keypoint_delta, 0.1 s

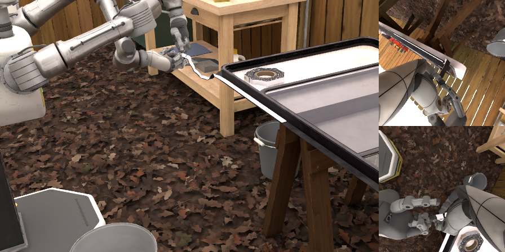R -57 567 1731, 20 58 -79, 6 80 60, 9, tips 16 32 134, 17 67 135, 7 47 80, -11 44 71. L -74 576 1732, 60 -13 79, -76 -40 51, 39, tips 12 -13 133, 16 -89 136, 7 -47 80, -11 -43 71. Camera 1472, -2 46 89, 100 5 0

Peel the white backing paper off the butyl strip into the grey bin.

R500500501500503502499496496t500504499i500496499m500501499r500500499 L500500500496498503503502498t500500500m500500500r500500500
